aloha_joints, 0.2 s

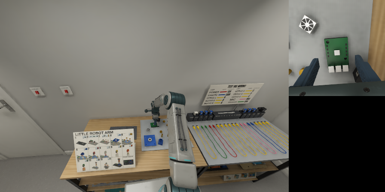R joints 14 61 15 79 -20 43 -81, 663 -46 76, 0 0 -100, 100 -1 0, 69. Torso joints 589. Base. Camera 12 139 858, 81 -10 -57, -12 -99 0
[0.239, 1.059, 0.265, 1.385, -0.342, 0.747, -1.414, 0.63, 0.589, 0.000, 0.000, 0.000]

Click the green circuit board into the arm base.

[0.236, 1.066, 0.262, 1.384, -0.344, 0.739, -1.410, 0.63, 0.589, 0.000, 0.000, 0.000]
